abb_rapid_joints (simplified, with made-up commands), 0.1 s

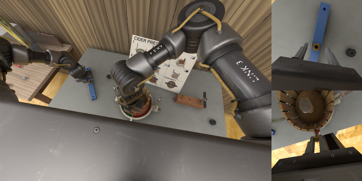R joints 94 -19 -110 116 -69 -6 55, 277 61 950, 0 0 -100, -20 -98 0, 15. L joints 78 54 -123 98 -42 -30 -21, 488 445 812, 28 16 -95, 49 -87 0, 60. Torso joints 822. Base. Camera 113 11 1498, 45 8 -89, 17 -99 0
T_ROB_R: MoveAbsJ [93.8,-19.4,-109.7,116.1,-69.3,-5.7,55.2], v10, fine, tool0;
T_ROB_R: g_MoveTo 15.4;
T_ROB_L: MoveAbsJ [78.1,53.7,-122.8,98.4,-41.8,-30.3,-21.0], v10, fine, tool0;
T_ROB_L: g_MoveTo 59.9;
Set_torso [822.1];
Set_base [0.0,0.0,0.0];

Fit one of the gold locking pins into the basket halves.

T_ROB_R: MoveAbsJ [93.0,-19.5,-110.5,115.5,-69.1,-6.4,54.7], v40, fine, tool0;
T_ROB_R: g_MoveTo 0.3;
